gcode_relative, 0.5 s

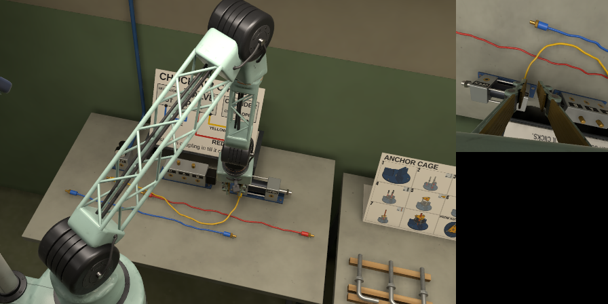R 606 -281 94, 25 2 -97, -11 99 -1, 30. Base. Camera -427 -402 1563, 63 9 -77, 21 -98 5

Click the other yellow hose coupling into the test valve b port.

G91 G1 X-5.4 Y87.3 Z10.4 A0.2 B1.8 C20.8 S30.3
